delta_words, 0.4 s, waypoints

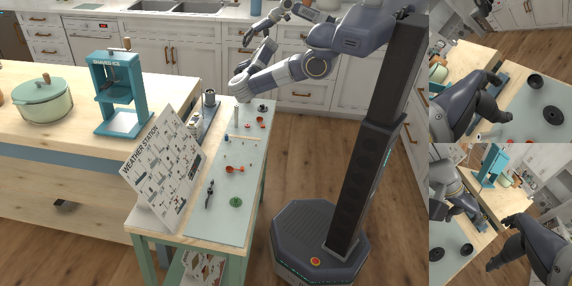R 198 587 1579, -17 99 -3, -97 -17 -19, 96, tips 15 -12 123, 21 106 124, 4 106 125, -13 107 122, -28 104 102. L 142 717 1449, -2 100 1, 78 2 -62, 76, tips 15 -2 124, 23 -93 126, 6 -93 125, -10 -40 66, -22 -39 59. Base. Camera 1705, -1 61 80, 100 2 0

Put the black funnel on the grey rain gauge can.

R right 0 L right 30 down 58 away 56 cw 4 tipright 1 close 4t500499500i500502499m500503500r500500501l501500501 B500500500
